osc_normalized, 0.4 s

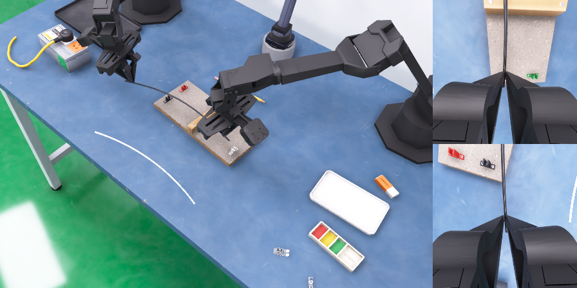R 425 -225 82, -6 16 -99, 98 18 -3, 3. L 428 87 80, -13 -7 -99, -97 24 11, 2. Camera 998 430 911, -51 -33 -80, -57 82 3

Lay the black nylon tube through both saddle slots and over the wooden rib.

[-0.400, 0.278, -0.017, 0.045, 0.419, -0.215, 1.00, -0.195, 0.273, -0.015, -0.065, 0.365, -0.102, 1.00]
